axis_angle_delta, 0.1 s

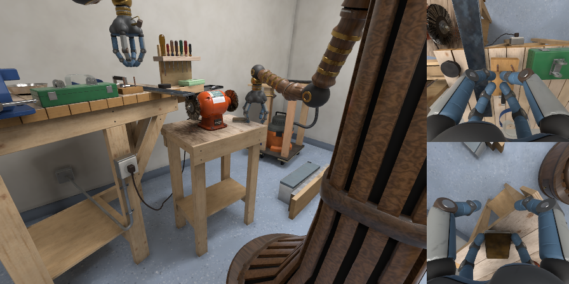R 623 -420 771, 0 0 -100, 1 100 0, 104, tips 0 -62 179, 62 0 179, 1 62 179, -62 -1 179. L 823 233 1112, 0 0 -100, -82 58 0, 20, tips 0 20 179, 19 0 179, 0 -20 179, -19 0 179. Base. Camera -150 569 1123, 71 -59 -39, -64 -77 -1

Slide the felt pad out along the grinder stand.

right position: -2.2 0.7 -0.1; rotation: 0.00 0.16 -0.99 3.5; gripper: 9.0; thumb: 0.0 0.0 0.0; index: 0.0 0.0 0.0; middle: -0.3 -0.5 0.0; ring: 0.5 0.3 0.0
left position: 0.0 0.0 0.0; thumb: 0.0 0.0 0.0; index: 0.0 0.0 0.0; middle: 0.0 0.0 0.0; ring: 0.0 0.1 0.0
base: 0.0 0.0 0.0
